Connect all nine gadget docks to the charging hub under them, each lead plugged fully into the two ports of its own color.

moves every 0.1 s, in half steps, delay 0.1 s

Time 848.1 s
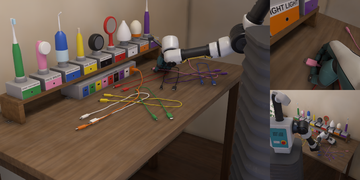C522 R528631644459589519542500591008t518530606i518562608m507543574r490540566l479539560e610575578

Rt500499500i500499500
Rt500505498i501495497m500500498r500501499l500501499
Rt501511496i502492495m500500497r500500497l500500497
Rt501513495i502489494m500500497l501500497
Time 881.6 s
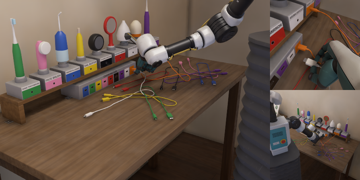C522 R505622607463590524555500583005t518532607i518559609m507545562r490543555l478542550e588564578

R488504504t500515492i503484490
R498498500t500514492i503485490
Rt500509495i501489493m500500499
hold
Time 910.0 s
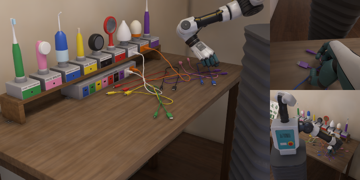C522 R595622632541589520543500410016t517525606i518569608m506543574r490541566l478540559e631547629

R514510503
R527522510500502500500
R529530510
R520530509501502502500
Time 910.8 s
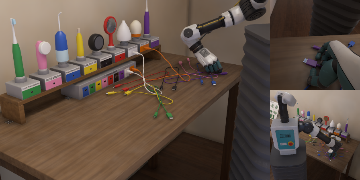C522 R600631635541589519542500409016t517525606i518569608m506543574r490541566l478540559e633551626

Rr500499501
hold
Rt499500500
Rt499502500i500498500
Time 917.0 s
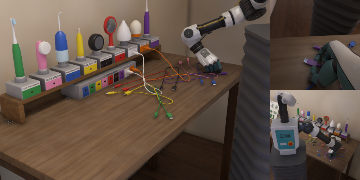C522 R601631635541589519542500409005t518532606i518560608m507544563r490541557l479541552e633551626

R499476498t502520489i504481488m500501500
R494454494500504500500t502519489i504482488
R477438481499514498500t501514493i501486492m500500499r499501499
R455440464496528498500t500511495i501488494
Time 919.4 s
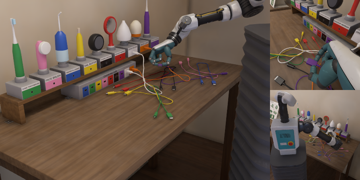C522 R527612603492583444400492502005t519533607i518560608m507545563r490543555l478542551e631548628

R469490500497550502500
R470492497498548504500
R474496495500548504500
R474496492501548506500
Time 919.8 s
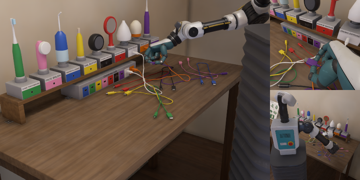C522 R520610604472581448407491536005t519533607i518560608m507545563r490543555l478542551e635557621

R474498488502550508500
R476500487504552507500
R480502486506556506500
R492504491508558505500
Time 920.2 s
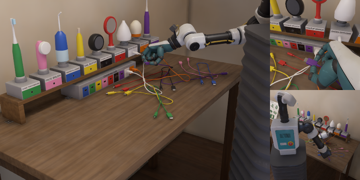C522 R514610603453580463426486565005t519533607i518560608m507545563r490543555l478542551e636571604

R509504495507560503500
R538506505504560500500
R569506517504558495500
R594508528499550491500
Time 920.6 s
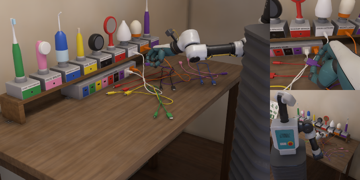C522 R520612605442581491463483591005t519533607i518560608m507545563r490543555l478542551e638580583

R607508534497540490500
R613508537496532489500
R613508537496526489500
R610506537494524490500
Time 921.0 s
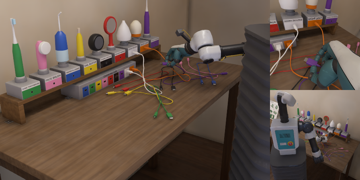C522 R540613612445584502483487598005t519533607i518560608m507545563r490543555l478542551e648577585

R610508537491524489500
R608508536491524489500
R604508534492524491500
R587504529493520492500
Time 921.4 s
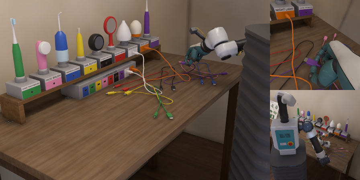C522 R562616620452587505499494600005t519533607i518560608m507545563r490543555l478542551e663567596

R567504523496514493500
R538502512497508495500t500519488i504481487
R515500502t499515492i503485491m500500499
Rt498510495i502489494l500500499
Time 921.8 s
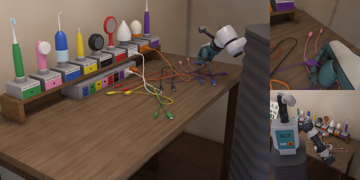C522 R575617624455589506508497600005t519533607i518560608m507545563r490543555l478542551e671556605

hold
Rt500509495
Rl500500501
hold
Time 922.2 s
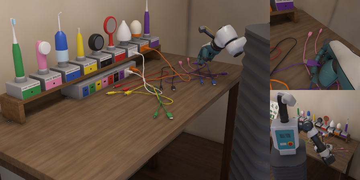C522 R575617624455589506508497600005t516533607i518560609m507545562r489543555l477542551e671556606

hold
R496498498
hold
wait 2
B501502505
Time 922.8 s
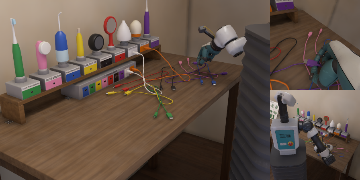C522 R575617624455589506508497600005t516533607i518560609m507545562r489544555l477542551e671556606

B503508518
B505517535
B507525550
B509529559
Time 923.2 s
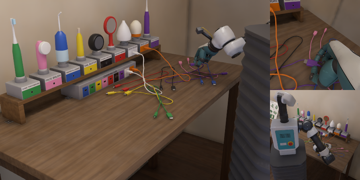C522 R568617618455589503503498600005t516533607i518560609m507545562r489544555l477542551e665557604

B509532565
B509532566
B508529561
B507523549
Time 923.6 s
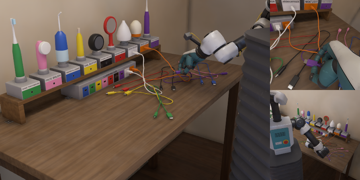C522 R547617588455589495484497599005t516533607i518560609m507545562r489544555l477542551e646557594

B505517535
Rt502509495m500500501l501500500 B503509519
hold
hold
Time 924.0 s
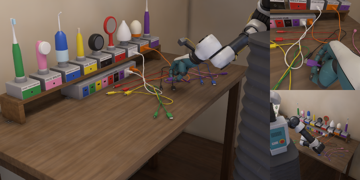C522 R538617570456589491473497596005t517533607i518560609m507545562r489544555l477542551e635556587

R500498500
hold
hold
hold
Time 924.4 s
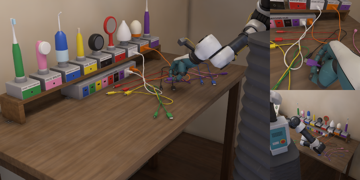C522 R539617571456589490473497596005t518532607i518560609m507545563r489544555l478542551e635556587

hold
hold
hold
R481486510500512500500
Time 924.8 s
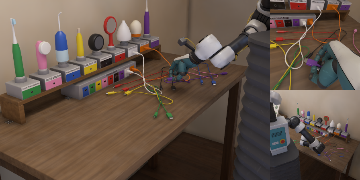C522 R538617570456589490473497596005t518532607i518560609m507545563r489544555l478542551e635556587

R463472521500528500500
R441458535500542500500t501511495i503488493
R431456543502550500500t500510495i502489493
R424462549502554500500t501512494i503487492
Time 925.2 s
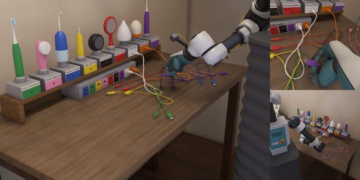C522 R530611576455589499493498600005t518532607i519560609m507545563r489544555l478542551e620558589

R422478551502556500500t502514493i502485491
R422500551502558500500t502516491i503483489
R424522549502558500500t502518490i501482488
R429536546502552500500t502520488i504480486
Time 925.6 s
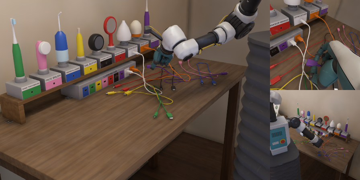C522 R517608587457589515528497596005t518532607i518559609m507545563r489544555l478542551e605563584

R433544543502544500500t502521487
R440550538500534500500
R449550534500520500500
R458542528502510500500
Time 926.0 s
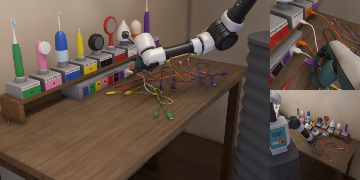C522 R503617596465589528557496582005t519532607i519559608m507545563r489544555l478542551e585569568

R466528523
R480514514
Rt501522486i504479485
Rt501519489i503481488m500500499
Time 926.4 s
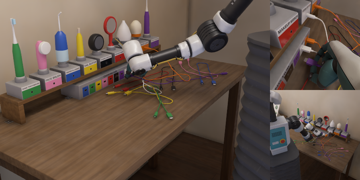C522 R496624602467589530561496579005t519532607i519559608m507545563r489544555l478542551e575568560

R502496498t500515492i502485492l500500499
Rt500511494i502489494
hold
Rl501500500
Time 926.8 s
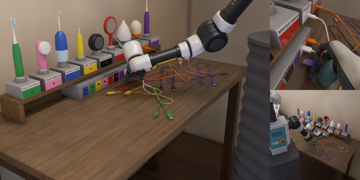C522 R496624602466589530560496580004t517533607i522559609m507545562r489544555l477542550e575568560

hold
hold
hold
hold
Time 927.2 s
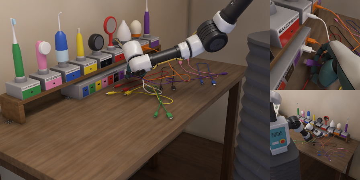C522 R495624602466589530560496580005t517533607i520559609m507545562r489544555l478542550e575568560

R494496503498506500500
R487494506496512501500
R483492509496516501500
R485494509498514500500t502511495i500488493m500500501r500500501l500500501
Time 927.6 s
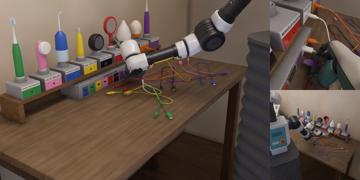C522 R493624603468590530565498576005t517533607i520559609m507545562r489544555l478542550e570566558

R489494506
R492494503500504500500
R494496503
R494496503500500500500
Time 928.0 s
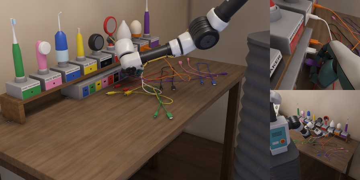C522 R491624604470590531569498573005t519532607i518559609m507545563r490543556l478542551e566564556

R498496502t502512494
Rt502515493i503486492
Rt502517491i503484490
Rt502519490i504482489
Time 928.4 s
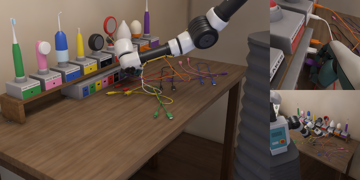C522 R491624604470590531568498573005t518532607i518559609m507545563r490544556l478542551e565564556

Rt502521488i504480487
Rt503522487i504478485
hold
Ri505479485
